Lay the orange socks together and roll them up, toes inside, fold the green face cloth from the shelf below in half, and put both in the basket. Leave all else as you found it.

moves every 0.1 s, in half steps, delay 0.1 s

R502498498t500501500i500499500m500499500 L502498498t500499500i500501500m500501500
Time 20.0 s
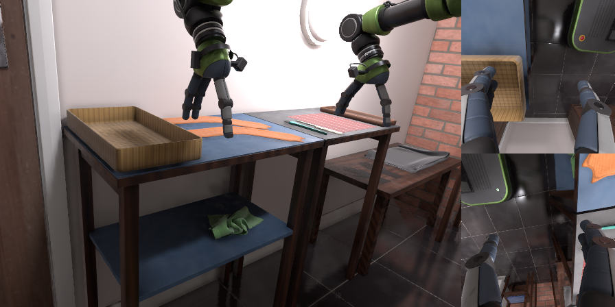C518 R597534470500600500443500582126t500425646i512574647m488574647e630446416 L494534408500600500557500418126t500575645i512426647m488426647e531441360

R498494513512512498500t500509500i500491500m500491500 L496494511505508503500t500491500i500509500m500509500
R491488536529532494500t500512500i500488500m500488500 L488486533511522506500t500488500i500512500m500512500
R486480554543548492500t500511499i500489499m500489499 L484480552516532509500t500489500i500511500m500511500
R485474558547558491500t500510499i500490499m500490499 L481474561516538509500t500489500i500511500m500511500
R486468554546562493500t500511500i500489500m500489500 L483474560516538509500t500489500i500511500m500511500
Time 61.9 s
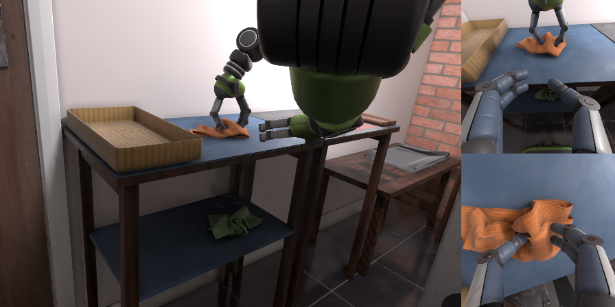C518 R507554482511599505590488542033t500477646i512528647m488527647e593495445 L532545436442541570580513559030t500524645i512477646m488477646e522488312

Rt500505500m500494500
Rt500505500i500494500m500493500
Rt500506500i500494500
Rt500506499i500493499m500493499
Rt500506499i500493499m500492499
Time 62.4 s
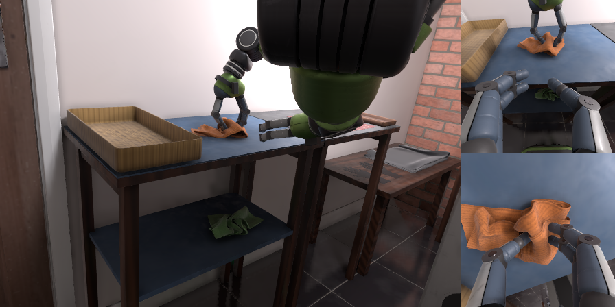C518 R507553481511599505590487542022t500484646i512524647m488522648e593495445 L532545436442541570580513559030t500524645i512477646m488477646e522488312

Rt500506500i500498499
Rm500496499
Rt500506500m500498499
Rt500503499m500496499
Rt500510495i500492498m500490497
Rt500517491i500485496m500483494
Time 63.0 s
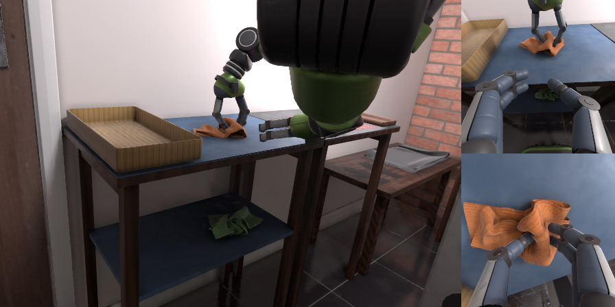C518 R507553481511599505590488542016t500489646i512523646m488520647e593495445 L532545436442541570580513559030t500524645i512477646m488477646e522488312

Rt500521488i500482494m500479492
Rt500518490m500481493
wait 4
R488476492491500518500
R475450485483498536500
R466436480475498552500
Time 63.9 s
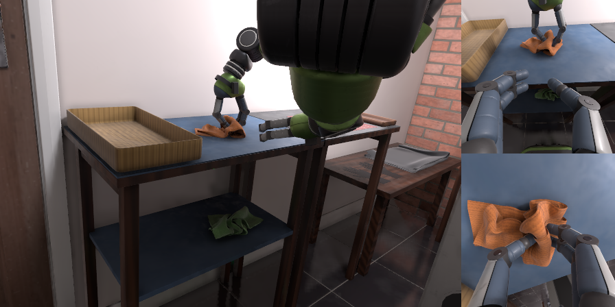C518 R506553481509600504590490542009t500493643i512519645m488519646e593495445 L532545436442541570580513559030t500524645i512477646m488477646e522488312

R463440479474498556500
R464448481472498556500
R466456482472498556500
R475470487474498554500i500487496
R486488492475498550500
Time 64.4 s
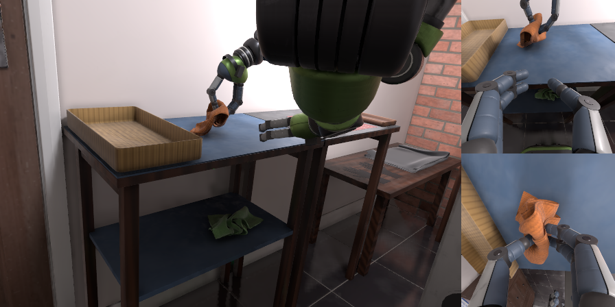C518 R497540476469594485584535541008t500493643i512518645m488518646e601498444 L532545436442541570580513559030t500524645i512477646m488477646e522488312

R509514502483498536500
R531536514488498525500
R545546520494500513500
R547548521495500507500
R545544520
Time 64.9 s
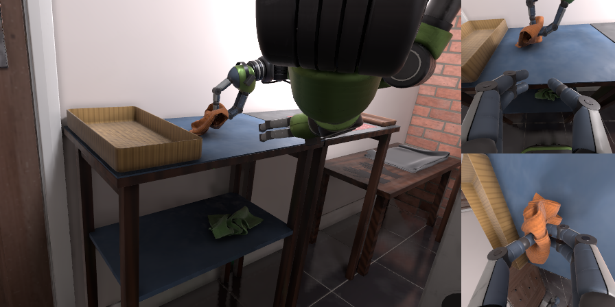C518 R499543477446580473571560536007t500493643i512517645m488517646e607499443 L532545436442541570580513559030t500524645i512477646m488477646e522488312

R541538521
R529524513
R515510505
hold
hold
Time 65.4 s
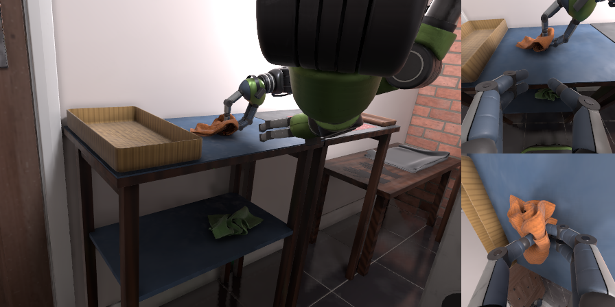C518 R506551481445579472571562535007t500493643i512517645m488517646e609499443 L532545436442541570580513559030t500524645i512477646m488477646e522488312

hold
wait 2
R497484496511500482500t500516492
R495470495519498464500t500508495i500494497m500489496
R489460494527500450500t500488502i500508501m500506500
R486462492527500448500t500470502i500520501m500520500
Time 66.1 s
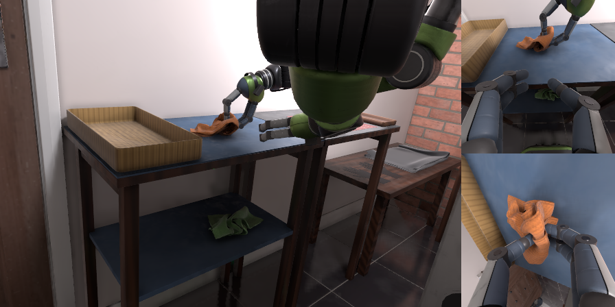C518 R506549480453585476576552539008t500492643i512518645m488517646e608499443 L532545436442541570580513559030t500524645i512477646m488477646e522488312

R484464493529500448500t500468502i500522501m500523500
R484470491528500446500t500475500m500518500
R480474490528500446500t500490500m500508500
R480478490527502450500i500502500
R486484492518502466500
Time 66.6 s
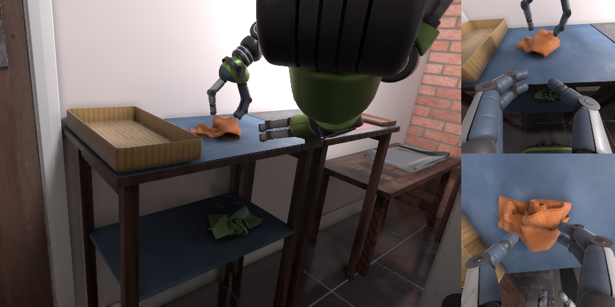C518 R503542479493600496589508545064t500458645i512540646m488540647e596496445 L532545436442541570580513559030t500524645i512477646m488477646e522488312

hold
hold
hold
hold
hold
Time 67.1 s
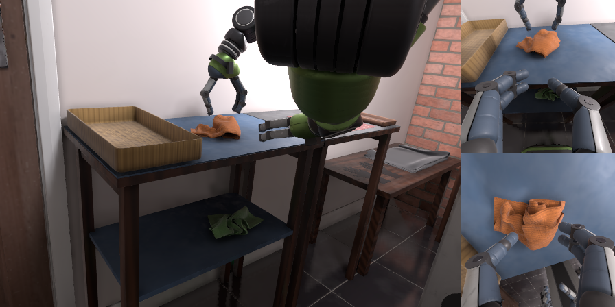C518 R501540478508600504589491544064t500458646i512540646m488540647e589493446 L532545436442541570580513559030t500524645i512477646m488477646e522488312

hold
R503528495500504500500t500505500i500495500m500495500
R505554493500508500500
R506566491500510500500t500505500i500495500m500495500
R507558493500508500500t500505500i500495500m500495500
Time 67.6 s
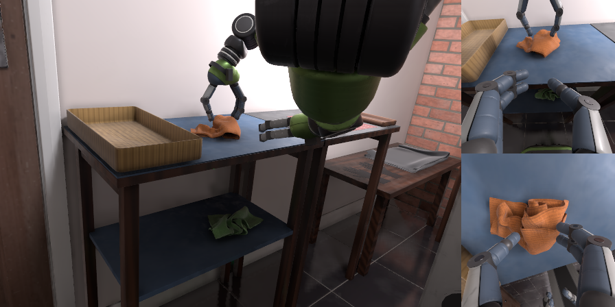C518 R502548478508600503591491541056t500463646i512536646m488536647e590494445 L532545436442541570580513559030t500524645i512477646m488477646e522488312

R505540495500506502500t500505500i500495500m500495500
R503526495t500505500i500495500m500495500
Rt500505500i500495500m500495500
Rt500506500i500495500m500495500
R502502500500500500500t500506500i500495500m500495500
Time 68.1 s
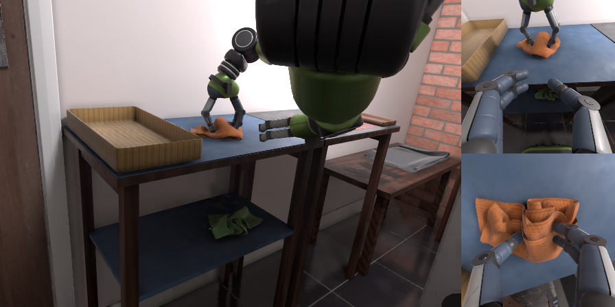C518 R502554477508600503592491539044t500469646i512530646m488530647e591494444 L532545436442541570580513559030t500524645i512477646m488477646e522488312

Rt500506500i500495500m500495500
R502500500t500506500i500495500m500495500
Rt500506500i500495500m500495500
Rt500506500i500495500m500495500
Rt500506500i500495500m500495500
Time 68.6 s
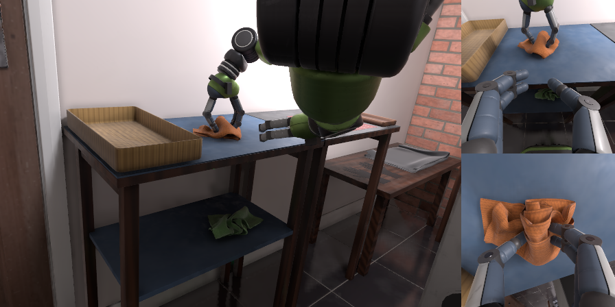C518 R502554477508600503592491539030t500478646i512525647m488526647e591494444 L532545436442541570580513559030t500524645i512477646m488477646e522488312

Rt500506500i500494500m500495500
Rt500507500i500494500m500495500
Rt500507500i500494500m500494500
Rt500507499i500493499
Rt500508499i500493499m500494500
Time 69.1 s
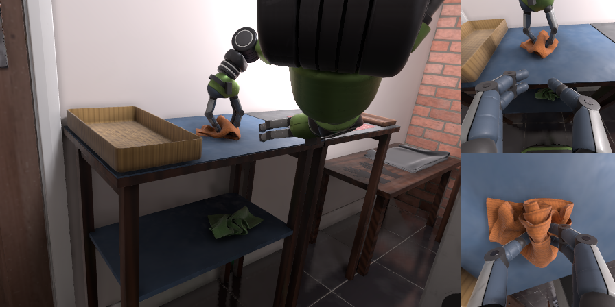C518 R502554477508600503592491539018t500486647i512520648m488522647e591494444 L532545436442541570580513559030t500524645i512477646m488477646e522488312

Rt500503499i500492499m500493499
Rt500503499i500497499m500497499
Rt500511495i500491497m500491497
Rt500519491i500485494m500485495
Rt500524488i500480492m500481493
hold
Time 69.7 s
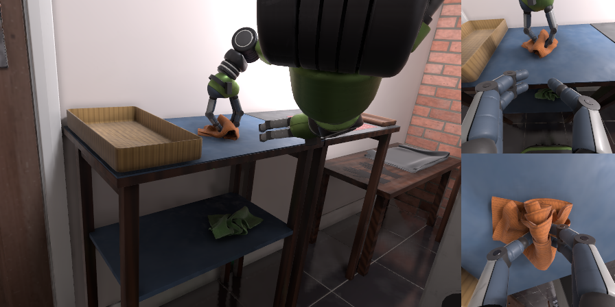C518 R502554477508600503592491539011t500491645i512518647m488519646e591494444 L532545436442541570580513559030t500524645i512477646m488477646e522488312

hold
Rt500520489
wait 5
R501466496497496505500
R500430492496490511500
R499404486494482513500
R498400480494476511500i500482493
R492410469495470507500
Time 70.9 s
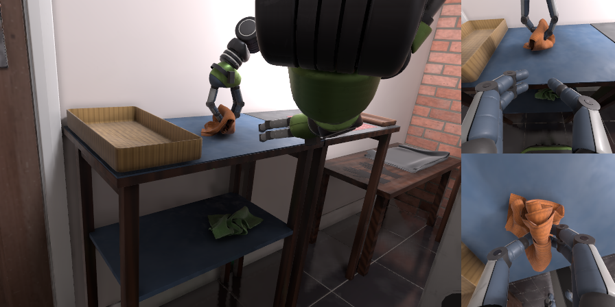C518 R502544476503600502590496544010t500491645i512518647m488519646e593495444 L532545436442541570580513559030t500524645i512477646m488477646e522488312

R484430460495466505500
R474474458493472507500
R466516460492480512500
R464546462487490515500
R465554466483496520500
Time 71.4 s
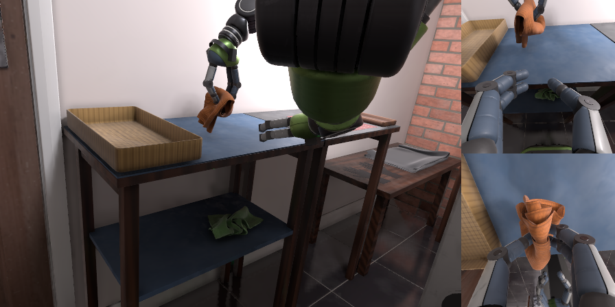C518 R497533468497600498579504562010t500491645i512518647m488519646e590494444 L532545436442541570580513559030t500524645i512477646m488477646e522488312

R472556473480498524500
R482556481479500529500
R497556496477500529500
R509550506477500529500
R512534510484500521500
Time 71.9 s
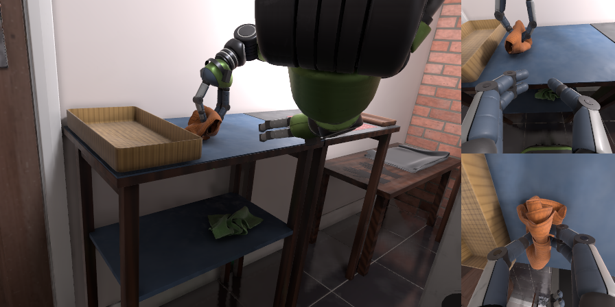C518 R490547462478596481574529561010t500491645i512517646m488518646e594495444 L532545436442541570580513559030t500524645i512477646m488477646e522488312

hold
hold
hold
hold
hold
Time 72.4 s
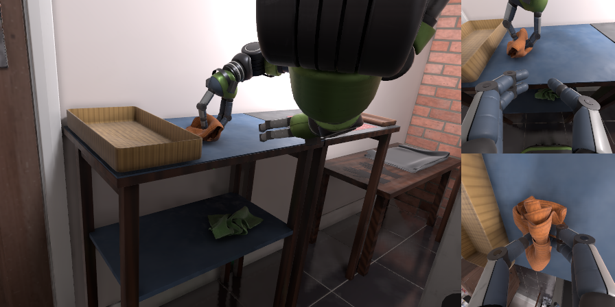C518 R491550463471593476572538559010t500491645i512517646m488518646e595496445 L532545436442541570580513559030t500524645i512477646m488477646e522488312

hold
R502476500508500490500t500517491i500484494m500485495
R502454500518500478500t500502497i500496498m500496498
R505434503525500471500t500484500i500510500m500509500
R512430508526500468500t500477500i500516500m500515500
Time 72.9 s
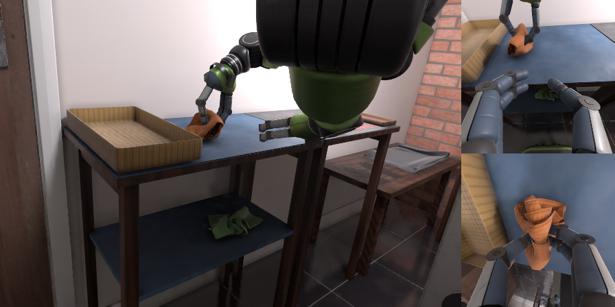C518 R492545463479596482574528561013t500488645i512518646m488518646e594495444 L532545436442541570580513559030t500524645i512477646m488477646e522488312

R519426513526500468500t500477500i500516500m500516500
R519430515525502471500t500486500i500510500m500509500
R516450511516502479500t500496500i500503500m500503500
hold
hold
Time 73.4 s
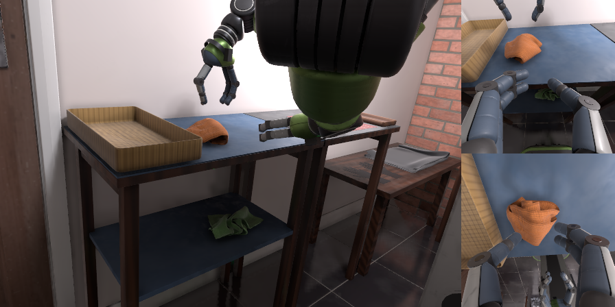C518 R495532466499600499578501563052t500465645i512534646m488534646e588493444 L532545436442541570580513559030t500524645i512477646m488477646e522488312

hold
hold
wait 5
R544496496512498510500t500497500i500504500m500503500 L499488494499500496500t500505500i500495500m500495500
R586494492524498520500 L495478487498498492500t500514500i500486500m500486500
R618492487532500526500i500503500 L494468481498498490500i500487500
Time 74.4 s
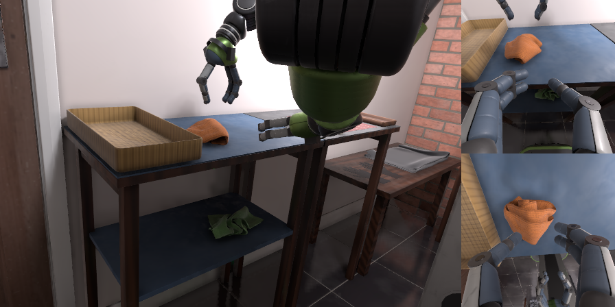C518 R499532466497600504577500564053t500464645i512535646m488535646e589494443 L531544436442542570580512559035t500527646i512474646m488474646e522488311

R624488486534500528500 L496466480497496493500
R624490488534500528500 L494468481497496493500
R622492489534500528500 L491470483496496491500
R620494491534500528500 L488470482498496490500
R620492489534500528500 L490468482498498490500
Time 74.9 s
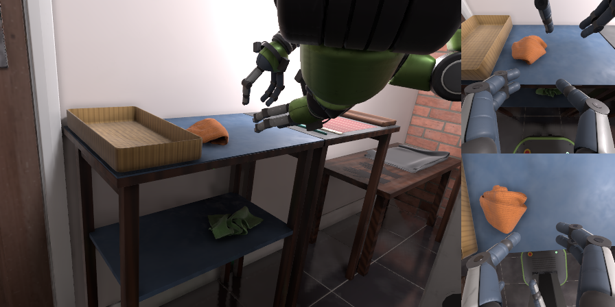C518 R526529464476593529577501564057t500463645i512536646m488536646e625502428 L529538431444548568579507561057t500538645i512463646m488463646e523484305

R620492489534500526500 L490468482498498490500
R620492489534500526500 L490468482496496491500
R620494489534500528500 L491468483496496491500
R618494489534500528500 L491470483496496491500
R608496491532502526500 L489472484498498492500
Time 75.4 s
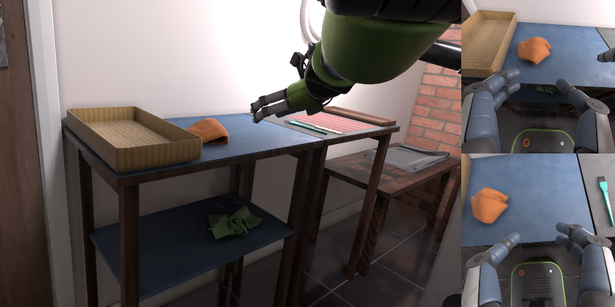C518 R554527461455572552577501564057t500463645i512536646m488536646e670487406 L527530427447554565578502563057t500538645i512463646m488463646e529479297

R598496493529502523500 L491476485498498492500
R581496497524502518500 L491480487499498494500
R551498498 L495488495
R520500500507500505500
hold
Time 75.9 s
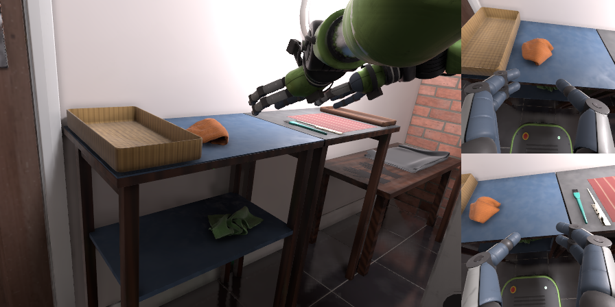C518 R570526460448558563577500563057t500463645i512537646m488536646e681472388 L526526424448557564577500563057t500538645i512463646m488463646e534477294

L498500502
R498500502
hold
hold
R500506500 L500506500
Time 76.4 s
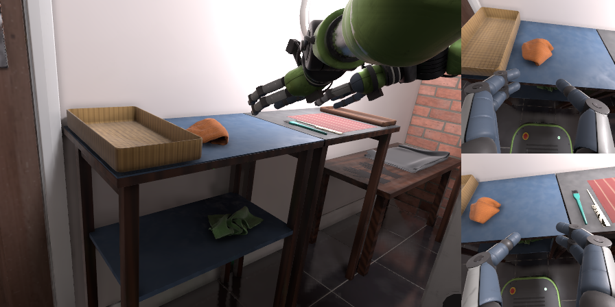C518 R570526461448557563577500564057t500463645i512537646m488536646e680472388 L526526424448557564577500563057t500538645i512463646m488463646e534477294

R500514502e503514504 L500514500e500514500
R500524502e503526504 L500524500e500526500
R498532502e502536502 L500532502e500536500
R500540500e500542502 L500538502e500542500
R500548500e500548502 L500548502e500548502
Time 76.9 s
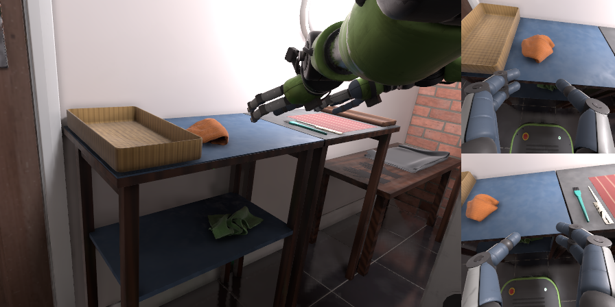C518 R570531461448557563577500564057t500463645i512537646m488536646e680476389 L526531424448557564577500563057t500538645i512463646m488463646e534480294

R500558500e500552502 L500558500e500552502
R500562502e498554502 L500562500e500552502
R500560502e498552500 L500558500e500552502
R500552502e500550500 L500552500e500552502
R500552502e500550500 L500552500e500552500
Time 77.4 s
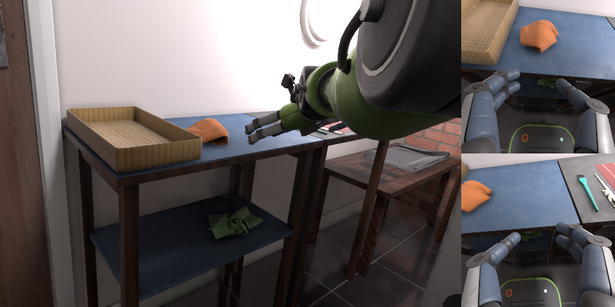C518 R570544461448557563577500564057t500463645i512537646m488536646e680487389 L526544424448557564577500563057t500538645i512463646m488463646e534492294

R500552500e500552502 L500552500e502552502
R500552500e500552502 L500552502e502552502
R500548500e500550500 L500548502e502552500
R500550502e500550500 L500550502e500552500
R500550502e500550500 L500548500e500550500
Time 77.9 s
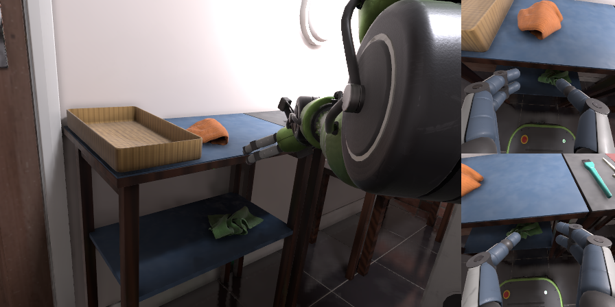C518 R570555460448557563577500564057t500463645i512537646m488536646e680499389 L526555424448557564577500563057t500538645i512463646m488463646e534503294

R500552502e500550502 L500552500e500550500
R500550500e500550502 L500550500e502550500
R500548500e500550500 L500548500e502550500
R500550502e500550500 L500550500e502552500
R500550502e500550500 L500550500e500552500
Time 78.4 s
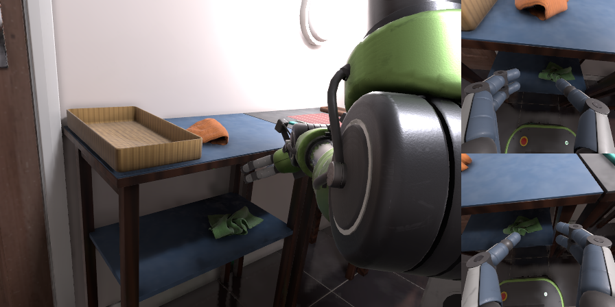C518 R570567460448557563577500564057t500463645i512537646m488536646e680510389 L526567424448557564577500563057t500538645i512463646m488463646e534515294

R500552502e500552502 L500552500e500552502
R500552500e500552502 L500552502e500552502
R500550500e500550502 L500550502e500552502
R500550500e500550502 L500550502e500550502
R500548502e500550500 L500548500e502548500
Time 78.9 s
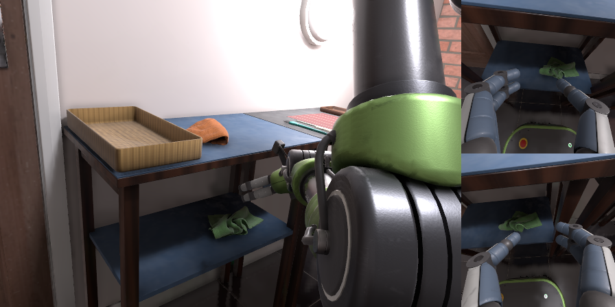C518 R570578460448557563577500564057t500463645i512537646m488536646e680522389 L526578424448557564577500563057t500538645i512463646m488463646e534526294

R500548502e500550500 L500548500e502550500
R500552502e500552500 L500552500e502550500
R500550500e500550502 L500550500e500552500
R500552500e500552502 L500552500e500552500
R500552500e500552502 L500552500e500552500
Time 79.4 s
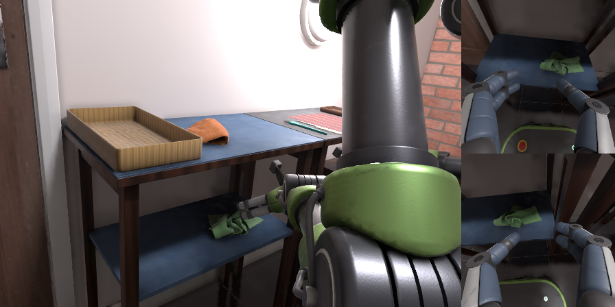C518 R570591461448557563577500564057t500463645i512537646m488536646e680536389 L526591424448557564577500563057t500538645i512463646m488463646e534540294

R500552502e500552500 L500552500e502552502
R500550502e500550500 L500550500e502552500
R500550502e500552500 L500550502e500552500
R500548500e502550500 L500546502e500552500
R500542500e502548500 L500540502e500550500
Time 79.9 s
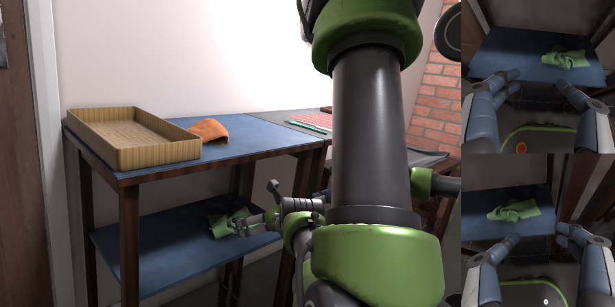C518 R570601461448557563577500564057t500463645i512537646m488536646e680545389 L526601424448557564577500563057t500538645i512463646m488463646e534549294

R500532500e502542500 L500532500e502542498
R500522502e502530500 L500524500e502530498
R500514502 L500516500
hold
hold
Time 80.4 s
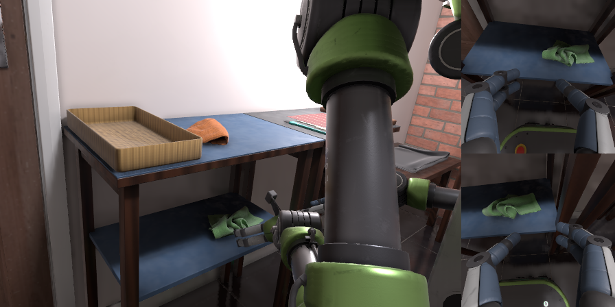C518 R570607461448557563577500564057t500463645i512537646m488536646e680553388 L526607424448557564577500563057t500538645i512463646m488463646e534558294

hold
hold
L501508514496508501500t500499500i500501500
L504514530496518503500m500501500
L506514544496524503500
L510512549498526502500
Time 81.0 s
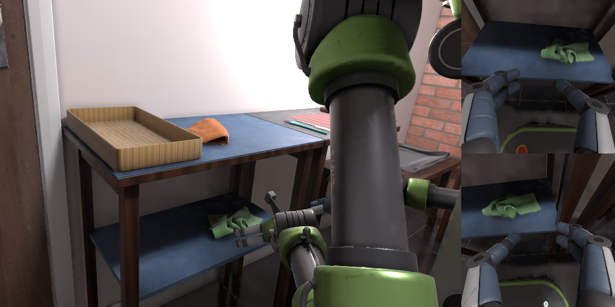C518 R570607461448557563577500564057t500463645i512537646m488536646e680553388 L526608426450558565580502560057t500537645i512464646m488463646e539559295

L510512549498528502500
L511522565497538505500
L516530591495552507500
L518536615495564507500
L518540625493570507500
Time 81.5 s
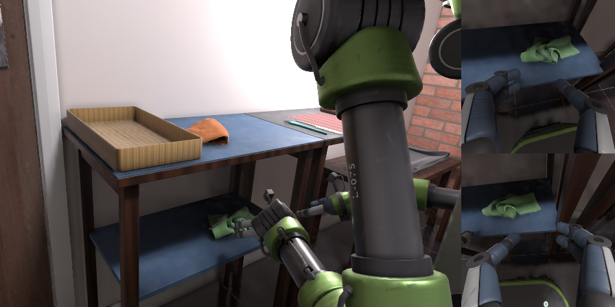C518 R570607461448557563577500564057t500463645i512537646m488536646e680553388 L529614443470558576594507533056t500537645i512464646m488464646e552572316

L518540627494570509500
L518540625492570510500
L518540625492570510500
L518540625491570508500
L518540627491570508500
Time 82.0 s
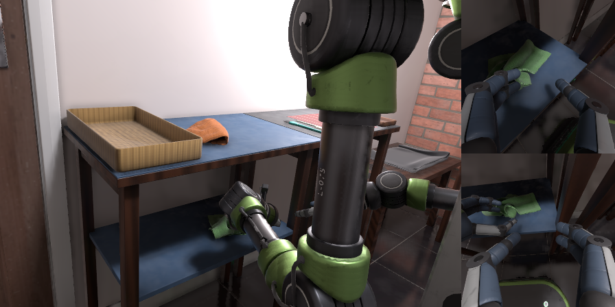C518 R570607461448558563577500564057t500463645i512537646m488536646e680553388 L534622469504560580598514484056t500537645i512464646m488464646e544582346

L518540627490570510500
L515530599491556508500
L509514555495532505500
hold
hold
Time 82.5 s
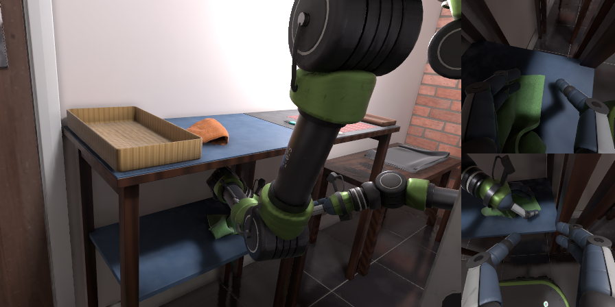C518 R570607461448558563577500564057t500463645i512537646m488536646e680553388 L538630492535566567579517442056t500537646i512464646m488464646e531579384

hold
L500500498
hold
hold
L500500498
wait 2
L491512508491500508500t500495500i500505500m500505500
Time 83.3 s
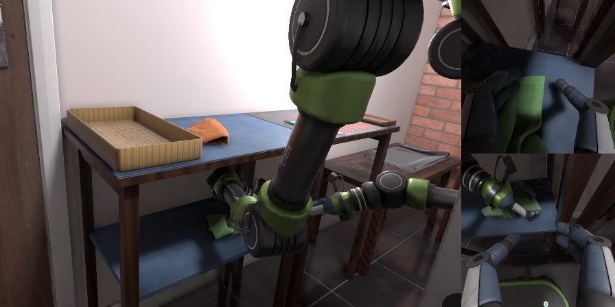C518 R570607461448558563577500564057t500463645i512537646m488536646e680553388 L538630492535566566579517441056t500537645i512464646m488464646e531579384

L485522517481500516500
L484526521477500519500t500495500i500505500m500505500
L487524517479500516500t500495500i500505500m500505500
L490516510484500511500t500495500i500505500m500505500
L493512505489500508500t500495500i500505500m500505500
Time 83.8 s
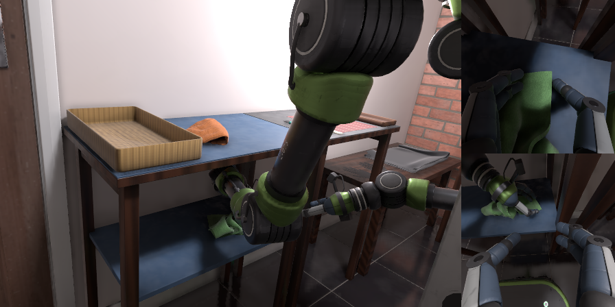C518 R570607461448558563577500564057t500463645i512537646m488536646e680553388 L536634496529576558577518439045t500532645i512469647m488469646e530576392

L494512503497498507500t500495500i500505500m500504500
L498512498502498508500t500495500i500505500m500504500
L498512498506498511500i500505500m500504500
L500512498509500513500t500495500i500505500m500504500
L500514498511500516500i500505500m500504500
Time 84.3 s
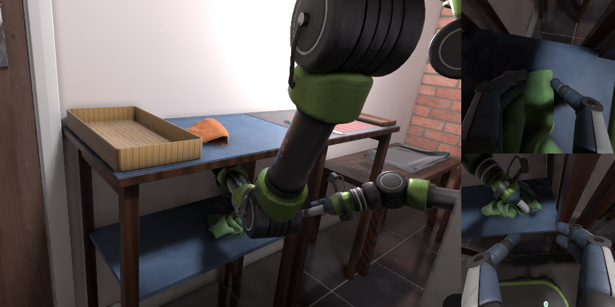C518 R570607461448557563577500564057t500463645i512537646m488536646e680553388 L535634496525579556577519439034t500528645i512477646m488476646e530575394

L500514498514500518500t500496500i500505500m500504500
Lt500497501i500505500m500504500
L498514498506498511500t500497501i500505500m500504500
Lt500498501i500505500m500504500
Lt500498501i500505500m500504500
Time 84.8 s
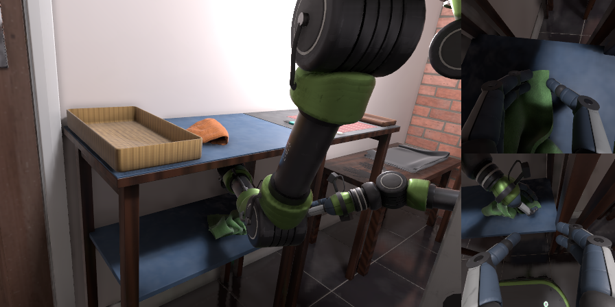C518 R570607461448557563577500564057t500463645i512537646m488536646e680553388 L535634496518577561574530440021t500521644i512484647m488482646e532577389

Lt500498501i500505500m500504500
L496512499500500502500t500498501i500505500m500504500
Lt500499501i500505500m500504500
Lt500499502i500505500m500505500
Lt500499502i500505500m500505500
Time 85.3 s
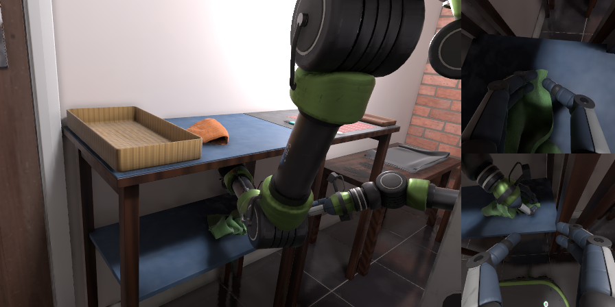C518 R570607461448557563577500564057t500463645i512537646m488536646e680553388 L535635496517577562574531440009t500515644i512491647m488486647e532577389

Lt500498502i500505500m500505500
Lt500497501i500505500m500506500
Lt500496501i500505500m500502500
Lt500496500m500501499
L502510498t500495500
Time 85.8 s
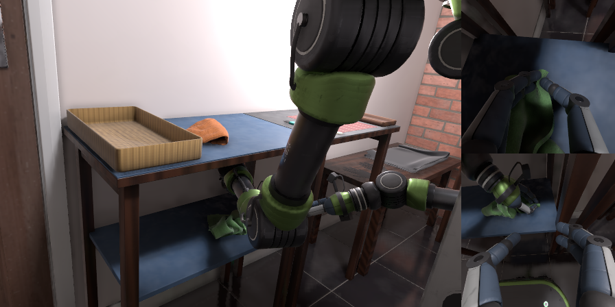C518 R570607461448557563577500564057t500463645i512537646m488536646e680553388 L535635496516577562574532441001t500511646i512497647m488489648e532577389

Lt500494500
hold
Lm500501500
Lt500493496i500508496m500506498
Lt500485491i500514492m500513495
Lt500479487i500520489m500518492
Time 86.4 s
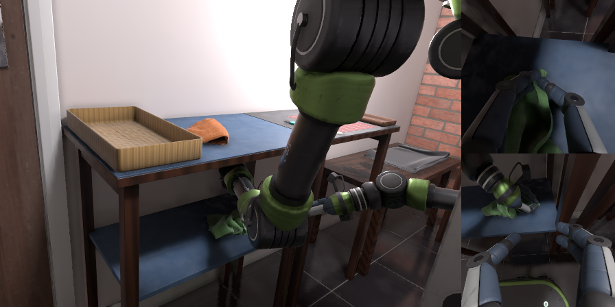C518 R570607461448557563577500564057t500463645i512537646m488536646e680553388 L535635496516577562574532441000t500506646i512497648m488488647e532577389

hold
hold
L501498482504500487500
L502488467508502478500
L500478457512502469500
